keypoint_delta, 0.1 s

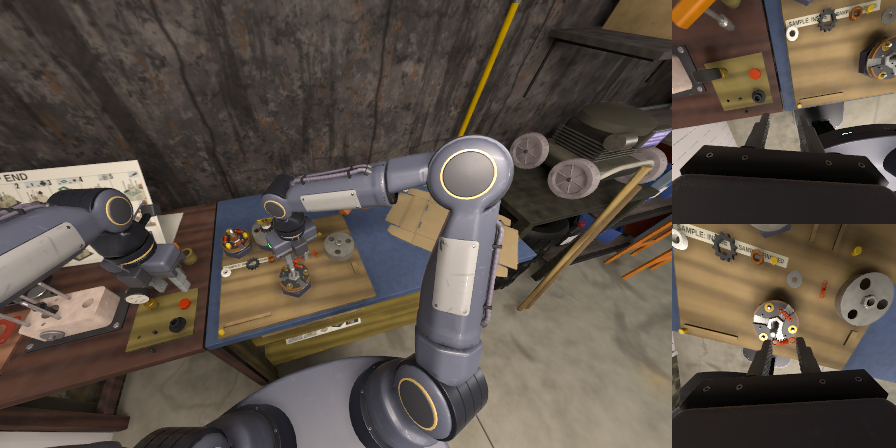R -103 525 347, 0 100 0, 81 0 59, 34. L -353 462 239, 0 100 0, 100 0 1, 40. Base. Camera 666, 0 74 67, 100 0 0

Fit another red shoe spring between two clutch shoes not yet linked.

R504510483510499496491499499 L500500500 B500500500
